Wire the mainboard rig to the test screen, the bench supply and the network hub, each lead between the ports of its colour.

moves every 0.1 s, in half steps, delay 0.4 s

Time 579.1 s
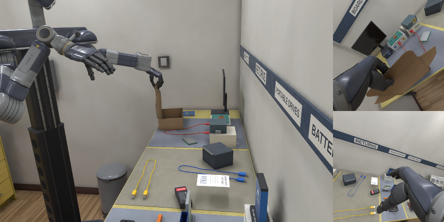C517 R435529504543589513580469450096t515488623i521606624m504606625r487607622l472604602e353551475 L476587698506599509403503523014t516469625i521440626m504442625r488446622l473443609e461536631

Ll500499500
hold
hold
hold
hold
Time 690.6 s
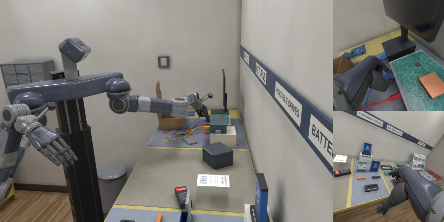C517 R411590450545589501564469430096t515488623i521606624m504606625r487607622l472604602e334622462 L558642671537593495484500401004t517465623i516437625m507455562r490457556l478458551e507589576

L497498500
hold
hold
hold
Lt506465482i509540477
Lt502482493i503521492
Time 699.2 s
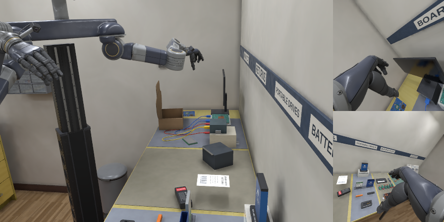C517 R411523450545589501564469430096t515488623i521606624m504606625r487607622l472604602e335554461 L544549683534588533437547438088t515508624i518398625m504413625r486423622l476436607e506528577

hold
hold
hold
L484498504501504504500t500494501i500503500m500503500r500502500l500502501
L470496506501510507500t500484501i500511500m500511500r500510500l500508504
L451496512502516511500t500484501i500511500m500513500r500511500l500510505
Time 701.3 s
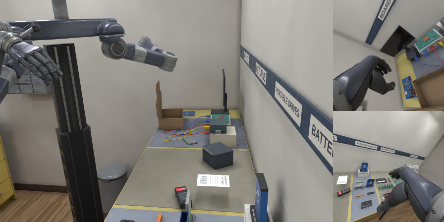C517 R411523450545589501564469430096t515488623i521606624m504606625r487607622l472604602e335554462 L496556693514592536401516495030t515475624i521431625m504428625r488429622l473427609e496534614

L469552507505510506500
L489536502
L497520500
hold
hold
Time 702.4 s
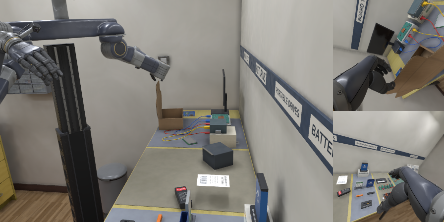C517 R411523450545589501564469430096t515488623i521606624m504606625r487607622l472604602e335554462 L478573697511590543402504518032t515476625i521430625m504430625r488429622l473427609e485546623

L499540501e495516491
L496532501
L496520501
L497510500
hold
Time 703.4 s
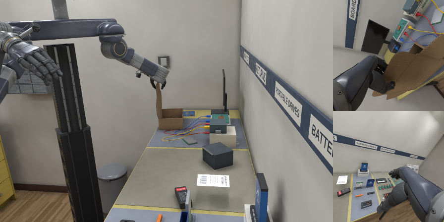C517 R411523450545589501564469430096t515488623i521606624m504606625r487607622l472604602e335554462 L478587697511590543402504518030t515476625i521431625m504431625r488430622l473428609e484551620

Lt500495500i500505500m500505500r500506500l500505500
Lt500495500i500505500m500505500r500506500l500505500
Lt500495500i500505500m500505500r500506500l500505500
Lt500495500i500505500m500505500r500506500l500505500
Lt500495500i500505500m500505500r500506500l500505500
Lt500495500i500505500m500505500r500506500l500505500
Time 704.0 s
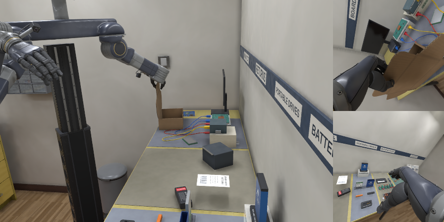C517 R411523450545589501564469430096t515488623i521606624m504606625r487607622l472604602e335554462 L478587697511590543402504517017t515469625i521437625m504437625r488438622l472435609e484551620

Lt500494500i500505500m500505500l500505500
Lt500494500i500505500m500505500l500505500
Lt500497498i500501499m500500499r500503499l500505500
Lt500492497i499503498m500500499
Lt501488495i499505497m500501498
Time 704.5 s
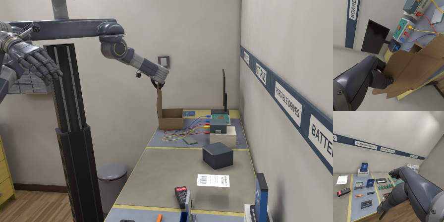C517 R411523450545589501564469430096t515488623i521606624m504606625r487607622l472604602e335554462 L478587697511590543402504517003t515462625i521444626m504445625r488447622l472443609e484551620

hold
Li500506498m500503499
hold
hold
L506490500500500503500
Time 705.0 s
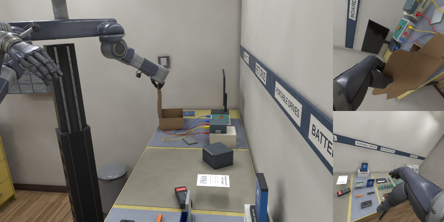C517 R411523450545589501564469430096t515488623i521606624m504606625r487607622l472604602e335554462 L478587697511590543402503518000t515460624i521445625m504446625r487449622l472448609e484551620

L517482501501500507500
L534472499502500511500
L550466495501500516500
L553458492501496516500
L546450491501492513500e529476476
L530448486500482508500e531476472
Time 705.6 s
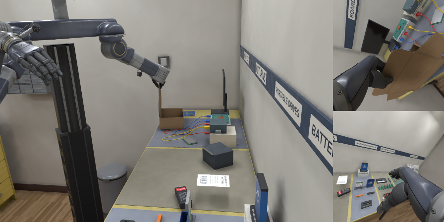C517 R410523450545589501564469430096t515488623i521606624m504606625r487607622l472604602e335554462 L480585697508590543402501518000t516460624i521445625m504447625r487449622l472449609e485551619

L515450481500472503500
L505462479500466500500
L501472480500466500500
L500482479500466500500
L501488477500466500500
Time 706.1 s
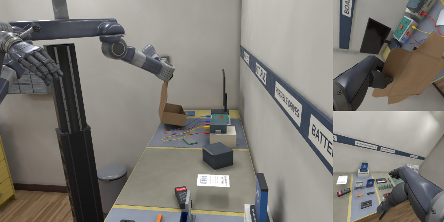C517 R411523450545589501564469430096t515488623i521606624m504606625r487607622l472604602e335554462 L493574695494590544401488510000t516460624i521445625m504447625r487449622l472448609e492546612

L502492479500466500500
L502494479500466500500e510500455
L504496478500466500500
L504496478500466500500
L504496478500466500500
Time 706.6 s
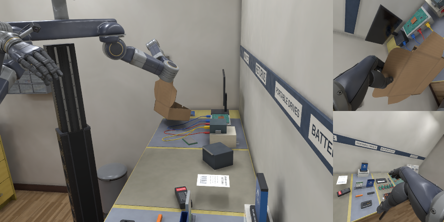C517 R411523450545589501564469430096t515488623i521606624m504606625r487607622l472604602e335554461 L494567688480590539403488478000t516460624i521445625m504447625r487449622l472448609e497546600

L505498476500466500500t499490496i499507497r500502499
L505500476500464500500
L507500478500464500500
L508500476500466500500
L508504473500466500500
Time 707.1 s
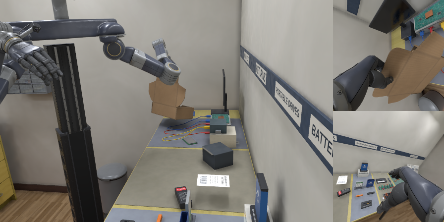C517 R411523450545589501564469430096t515488623i521606624m504606625r487607622l472604602e335554461 L495566681468590530416488448000t516460624i521445625m504447625r487449622l472448609e498548588

L511508474500466500500e497502467
L510512475500468500500e497500470
L507510480500476500500
L505508487500484500500
hold
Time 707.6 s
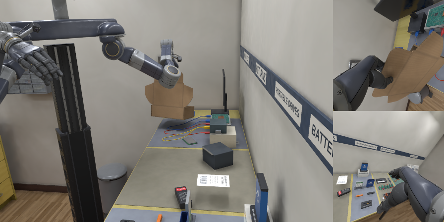C517 R411523450545589501564469430096t515488623i521606624m504606625r487607622l472604602e335554461 L497567674460590518438488423000t515460624i521445625m504447625r487450622l472448609e498549578

L497500500
hold
hold
L501506499
L504514499
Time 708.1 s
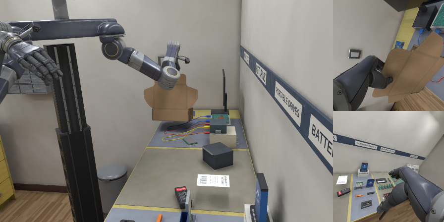C517 R411523450545589501564469430096t515488623i521606624m504606625r487607622l472604602e335554462 L500569669457590510454488412000t515460624i521445625m504447625r487450622l472448609e497550573

L509526498
L509536495t499491497i500507498m500503498
L502540490501500499500
L495538483504500496500
L487530471509500495500
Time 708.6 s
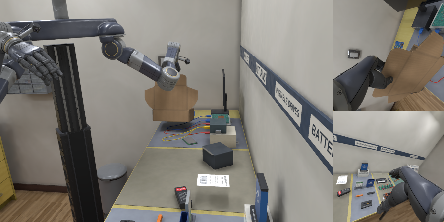C517 R411523450545589501564469430096t515488623i521606624m504606625r487607622l472604602e335554462 L500571669457590510454488412000t515460624i521445625m504447625r487450622l472448609e496551573

L482524462510500496500
L480520461510500496500
L482516465510500496500
L487512474509500498500e460522466
L491508484506500497500
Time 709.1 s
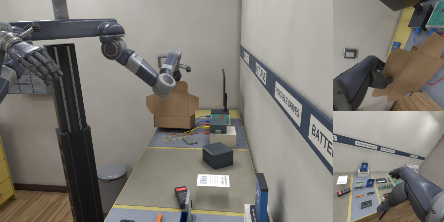C517 R411523450545589501564469430096t515488623i521606624m504606625r487607622l472604602e335554462 L500582663459590514454493412000t515460624i521446625m504448624r487450621l472448609e486561564

L495504494
hold
L499500501
hold
hold
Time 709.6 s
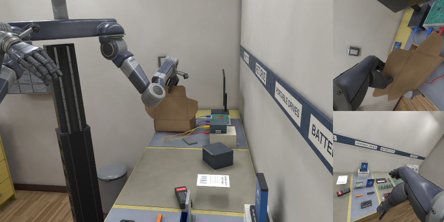C517 R410523449545589501564469430096t515488623i521606624m504606625r487607622l472604602e335554461 L497586656462590521454501411000t515460624i521446625m504448624r487450621l472448609e477567557

hold
hold
L497500503
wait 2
L499500501
hold
Lt500495499i500504499m500501500r500501500
Lt501500500i500501500m500501500r500501500
Lt500501500i500498500m500498500r500498500l500498500
Lt500502500i500497500m500497500r500497500l500497500
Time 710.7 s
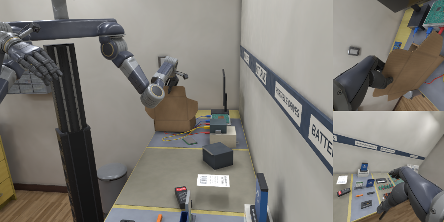C517 R410523450545589501564469430096t515488623i521606624m504606625r487607622l472604602e335554462 L497586656462590521454501411000t515460624i521446625m504448624r487450621l472448609e477567557

Lt499503500i500496500m500495500r500495500l500495500
Lt500508500i500492500m500491501r500492499l499490500
Lt500515500i500485500m500485501r500481500l499481500
Lt500522500i500478500m500477501r500478500l500475500
Lt500519500i500482500m500481500r501483501l501480500
Lr501487500
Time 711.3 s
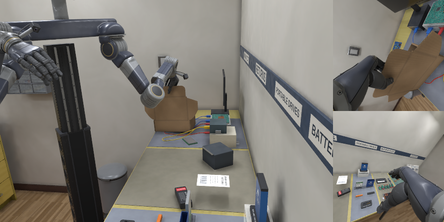C517 R410523450545589501564469430096t515488623i521606624m504606625r487607622l472604602e335554462 L497586656462590521454501411005t515463625i521443626m504445625r487447622l472446609e477567557

Lr500492500l501495500
hold
hold
hold
hold
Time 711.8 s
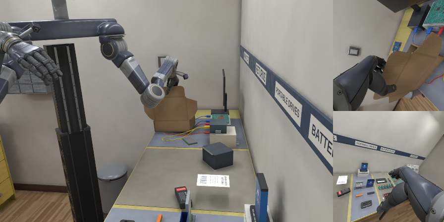C517 R411523450545589501564469430096t515488623i521606624m504606625r487607622l472604602e335554462 L497586656462590521454501411052t515487625i521420626m504420625r488423622l472418609e477567557

hold
hold
hold
L499498501
L499494501
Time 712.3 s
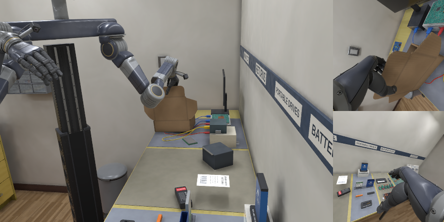C517 R411523450545589501564469430096t515488623i521606624m504606625r487607622l472604602e335554462 L497586656462590521454501411055t515489625i521419626m504419625r487418622l472416610e477567557

L497484503
L497474503
L497458500
L499442499
L495432491
L492428480
L492432467
